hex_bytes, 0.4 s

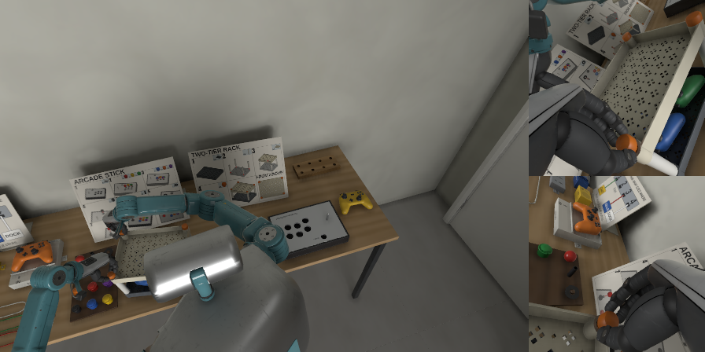R -578 1012 625, -1 100 2, -92 -2 40, 16, tips 15 29 124, 22 62 125, 4 60 125. L -564 1012 451, 2 100 2, -39 3 -92, 17, tips 16 -30 124, 22 -64 125, 4 -61 125. Base. Camera 1207, -2 75 66, 100 3 0

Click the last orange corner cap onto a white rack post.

80380081D800800800FC38008008008008008008008008008047FD81C800800800FBE800800800800800800800800800800800800
